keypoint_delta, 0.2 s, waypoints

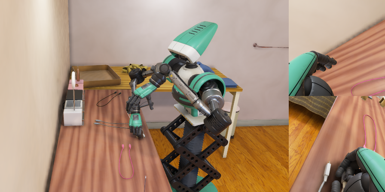R 32 891 1507, 15 99 0, 3 0 -100, 1, tips 18 35 106, 18 59 108, 6 43 74, -10 40 66, -21 39 59. L 18 573 1220, 0 100 0, 94 0 33, 96, tips 15 12 123, 21 -106 124, 4 -106 125, -12 -107 122, -28 -104 102. Base. Camera 893, 3 38 92, 100 -7 0

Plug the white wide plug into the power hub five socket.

R485500496499500496499500505t500500500i501500500m500500500r500500500l500500500 L500500500 B500500500
